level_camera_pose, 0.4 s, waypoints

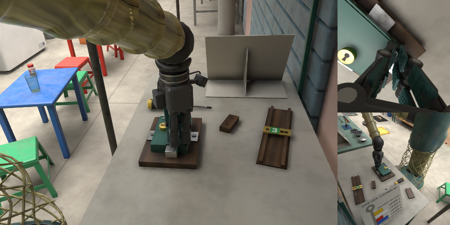R -8 415 571, 0 100 -1, 30 -1 -95, 8. Camera 1276, -4 52 85, 100 8 0
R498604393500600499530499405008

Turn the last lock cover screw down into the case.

R498604395499600499450498413000
